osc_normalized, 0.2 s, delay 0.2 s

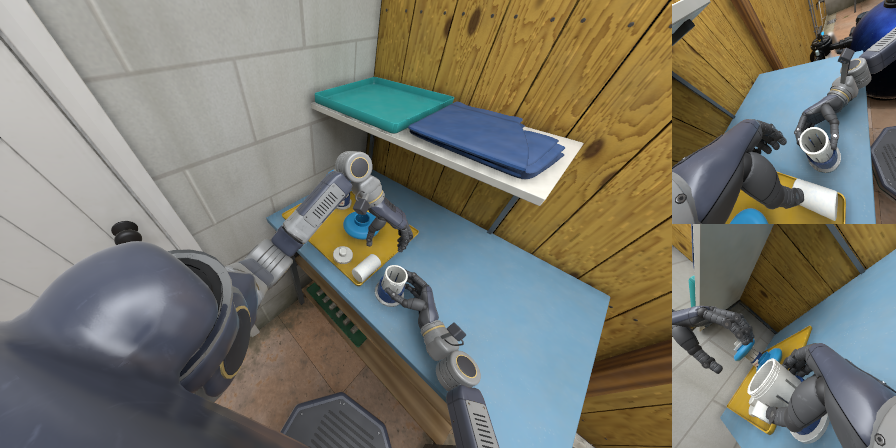R 465 72 72, 10 99 -9, 99 -10 0, 53, tips 16 12 124, 21 80 125, 4 81 125, -13 85 122, -27 80 109. L 500 135 166, -14 -1 -99, -41 91 5, 69, tips 15 -5 125, 21 -89 125, 4 -89 125, -13 -89 122, -27 -90 109. Base. Camera 101 44 648, 59 37 -72, 53 -85 0

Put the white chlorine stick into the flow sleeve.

[0.000, 0.000, 0.000, 0.000, 0.000, 0.000, 0.21, 0.000, 0.000, 0.000, 0.000, 0.000, 0.000, 0.000, 0.000, 0.000, 0.000, 0.000, 0.000, 0.000, 0.000, 0.000, 0.041, 0.065, -0.132, -0.034, 0.082, -0.366, -0.46, 0.000, 0.000, 0.000, 0.000, 0.000, 0.000, 0.000, 0.000, 0.000, 0.000, 0.000, 0.000, 0.000, 0.000, 0.000, 0.000, 0.000, 0.000]
